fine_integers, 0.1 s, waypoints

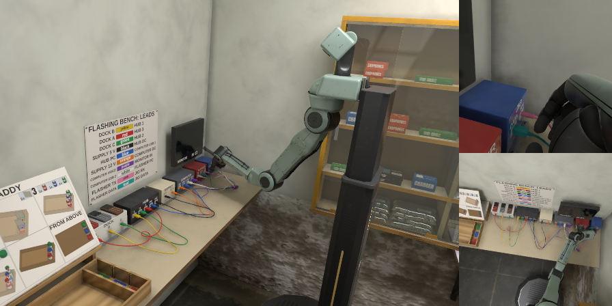R 763 -266 69, 51 -14 -85, 5 -98 19, 6, tips 22 38 129, 24 75 131, 8 52 89, -13 49 80. Base. Camera -286 1391 817, 47 -83 -31, -85 -51 7
76266,-26617,6917,28598,1534,7818,593,2204,3839,12875,2396,7475,13070,814,5209,8934,-1345,4891,8001,0,0,0

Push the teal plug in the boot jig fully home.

77448,-30707,4800,28473,1540,7838,610,2206,3816,12880,2395,7382,13096,814,5205,8869,-1347,4890,8011,31,0,9
